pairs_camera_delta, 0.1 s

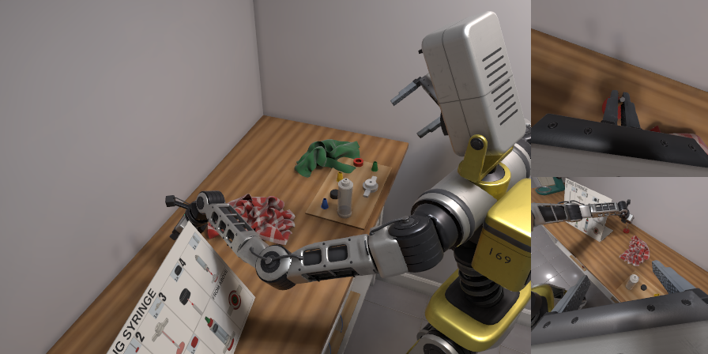R 368 -156 1167, -76 59 26, -40 -76 51, 110. L -265 168 1339, -57 48 66, 32 -61 73, 7. Base. Camera 1036, -8 -78 -62

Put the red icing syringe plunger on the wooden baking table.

L: position x=+0 y=-6 z=-4 rotation rx=+0.0 ry=+0.4 rz=+0.3 grip=-7 | base forward=+0 left=+0 turn_left=+0.0
